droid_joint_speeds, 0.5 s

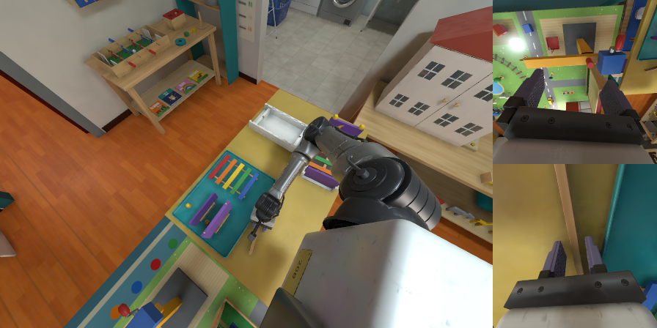R joints 28 51 -94 126 -148 57 -19, 182 -141 22, -7 33 -94, 98 22 0, 35. L joints 12 78 -10 134 -99 94 29, 349 383 329, 8 -5 -100, -28 -96 2, 94. Torso joints 427. Base. Head -57 64. Camera 194 -51 794, 24 -36 -90, -84 -55 0

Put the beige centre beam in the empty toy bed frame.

[0.00, 0.00, 0.00, 0.00, 0.00, 0.00, 0.00, 1.00, 0.00, 0.00, 0.00, 0.00, 0.00, 0.00, 0.00, 0.00, 0.000, 0.000, 0.000, 0.000, 0.00, 0.00]
